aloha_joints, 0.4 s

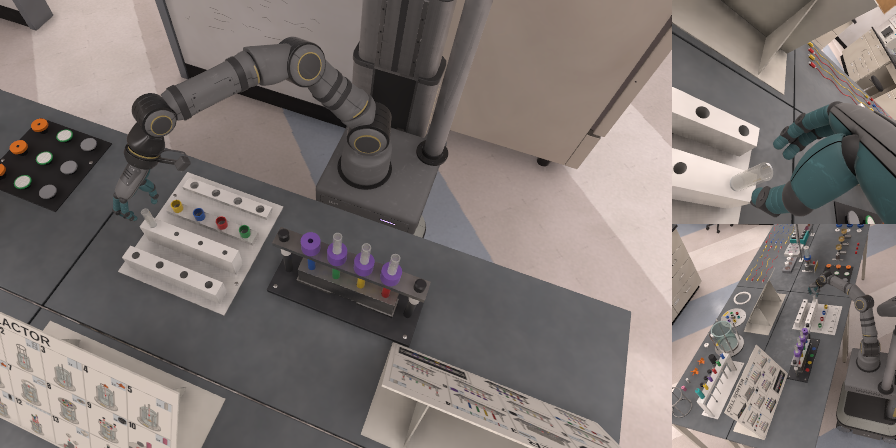R joints 75 33 47 68 -17 52 -10, 486 -354 140, 0 0 -100, 91 -40 0, 40, tips 12 13 105, 19 66 106, 5 65 106. Torso joints 377. Base. Camera 830 205 990, -47 -17 -86, -38 93 2
[1.305, 0.572, 0.827, 1.192, -0.305, 0.906, -0.173, 0.49, 0.012, 0.013, 0.105, 0.019, 0.066, 0.106, 0.005, 0.065, 0.106, 0.377, 0.000, 0.000, 0.000]

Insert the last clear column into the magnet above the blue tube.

[1.347, 0.586, 0.859, 1.283, -0.342, 0.824, -0.152, 0.50, 0.012, 0.013, 0.105, 0.019, 0.066, 0.106, 0.005, 0.065, 0.106, 0.377, 0.000, 0.000, 0.000]
